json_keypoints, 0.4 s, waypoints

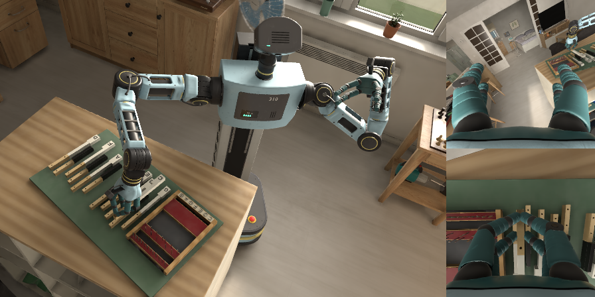R 488 -501 108, 24 -27 -93, -70 -71 2, 0, tips 19 -7 130, 19 6 131, -19 11 131, -19 -12 131. L 279 257 440, 74 -66 -8, -63 -65 -42, 112, tips 19 66 131, 19 -66 131, -19 -66 131, -19 66 131. Base. Camera 1109 -341 1184, -63 14 -76, 8 99 12
{"right": {"points": [459.0, -468.9, 219.8, 495.1, -494.0, 107.7, 481.1, -508.2, 108.2], "thumb": [18.6, -6.6, 130.0], "index": [18.6, 5.8, 130.5], "middle": [-18.6, 11.2, 131.2], "ring": [-18.6, -11.5, 131.0]}, "left": {"points": [189.3, 336.5, 449.5, 237.2, 213.9, 412.1, 319.9, 299.9, 467.8], "thumb": [18.6, 66.1, 131.0], "index": [18.6, -66.2, 131.0], "middle": [-18.6, -66.2, 131.0], "ring": [-18.6, 66.2, 131.0]}, "base": [0.0, 0.0, 0.000]}

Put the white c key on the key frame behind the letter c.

{"right": {"points": [572.4, -348.4, 216.2, 609.2, -371.9, 104.0, 595.4, -386.3, 104.2], "thumb": [18.5, 13.4, 118.1], "index": [18.6, -24.2, 108.6], "middle": [-18.6, -22.7, 109.3], "ring": [-18.6, 22.3, 109.1]}, "left": {"points": [190.0, 337.3, 449.2, 237.6, 214.5, 411.9, 320.5, 300.4, 467.6]}, "base": [0.0, 0.1, 0.000]}
